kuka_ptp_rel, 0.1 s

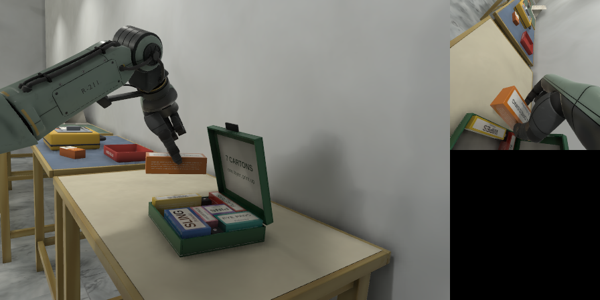R joints 28 9 113 18 -81 -62, 591 -216 137, 22 -40 -89, 88 47 0, 30, tips 20 22 149, 20 89 150, 8 53 76, -14 51 68. Torso joints 631. Base. Camera -100 -488 274, 96 21 -16, 23 -97 7

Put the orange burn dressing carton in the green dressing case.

PTP_REL {A1 3.69, A2 -0.32, A3 -1.20, A4 4.17, A5 -1.38, A6 -6.36}
GRIP(15.2)
